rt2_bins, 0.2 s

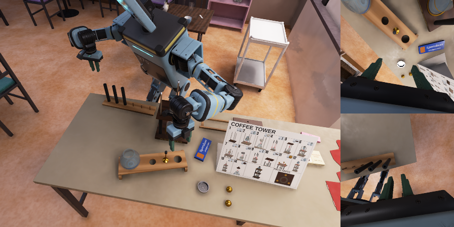R 376 -201 260, 0 0 -100, 49 -87 0, 21. L 445 524 257, 5 14 -99, -97 25 -2, 80. Base. Camera 867 776 993, -53 -41 -74, -65 76 5

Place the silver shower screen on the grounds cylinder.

0 128 128 128 128 128 128 206 127 139 117 126 128 155 71 128 128 128
